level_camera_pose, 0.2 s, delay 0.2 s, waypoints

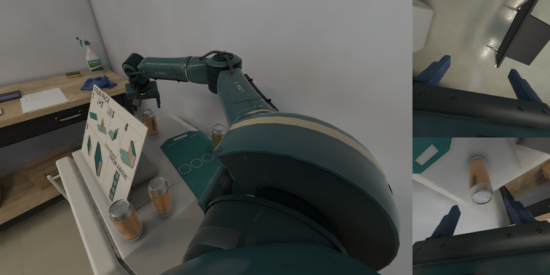R -253 339 653, -13 90 42, -96 0 -29, 85. L -569 211 -409, 0 100 0, -45 0 -89, 110. Base. Head -63 38. Camera 506, 0 61 79, 100 0 0
R437585413487590542404500471085 L358553148500600500455500411110 B500500500 E500500

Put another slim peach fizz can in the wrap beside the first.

R435598417488590542404500471075 B500500501 E501500
